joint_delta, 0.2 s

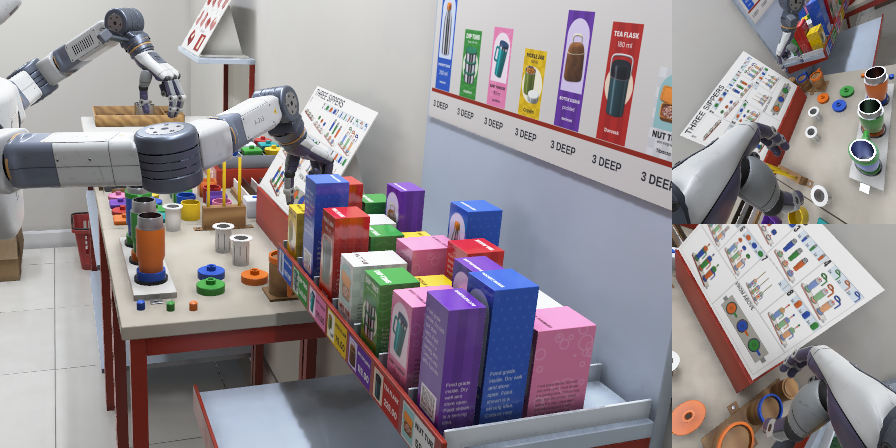R joints 96 30 -86 79 80 -63 23, 681 -91 1052, 0 0 -100, 88 48 0, 67, tips 15 6 124, 24 88 125, 6 88 126, -10 40 66, -21 39 60. L joints 102 80 -67 116 108 -83 1, 433 309 1163, 0 0 -100, -76 65 0, 58, tips 15 -10 125, 24 -83 125, 6 -83 126, -10 -40 66, -21 -39 60. Torso joints 670. Base. Camera 228 -1577 1471, 32 90 -29, 95 -32 5

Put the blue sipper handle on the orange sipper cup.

R460500505432510535414499t500500500i500501500m500501500r500500500l501500500 L500500500500500500500499t500500500i500500500m500500500r500500500l501500500
